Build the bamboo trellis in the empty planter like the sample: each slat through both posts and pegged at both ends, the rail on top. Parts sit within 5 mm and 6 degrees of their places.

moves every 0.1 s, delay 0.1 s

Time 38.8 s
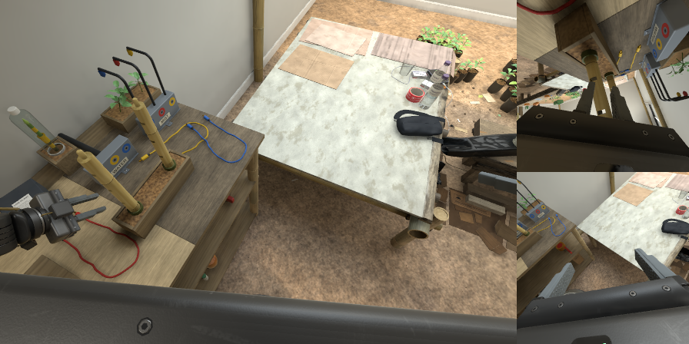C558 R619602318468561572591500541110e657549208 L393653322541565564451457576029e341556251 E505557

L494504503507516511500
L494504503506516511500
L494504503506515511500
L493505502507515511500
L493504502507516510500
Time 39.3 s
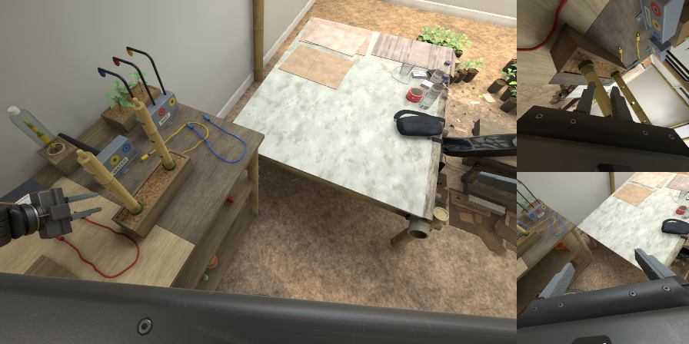C558 R619602318468561572591500541110e657549208 L390655324545567560483441579029e342556252 E505557

L493504502507516510500
L493504503508516510500
L493505502508516510500
L493505502508516510500
L493504502507516510500
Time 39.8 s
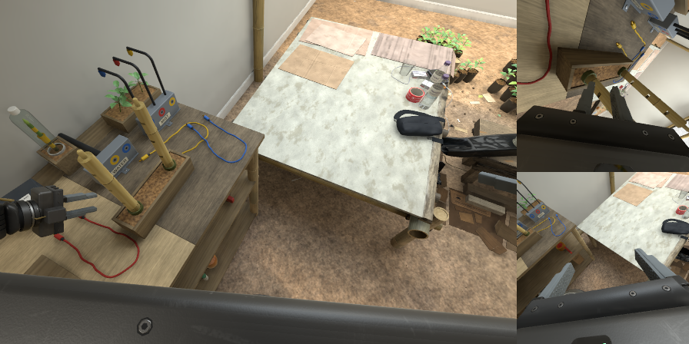C558 R619602318468561572591500541110e657549208 L386658325549567555517431570029e342557253 E505557

L493504503507516510500
L492504503508516510500
L493504502508515509500
L494504502507514508500
L494504502506513507500
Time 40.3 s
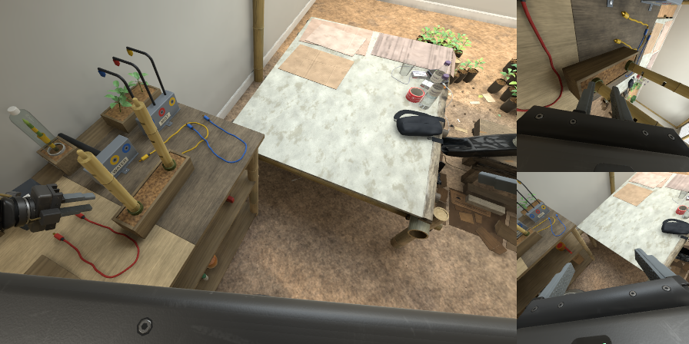C558 R619602318468561572591500541110e657549208 L382660326552569550547428551029e342558255 E505557

L495503502505511506500
L496502501504508505500
L498501501502504503500
hold
hold
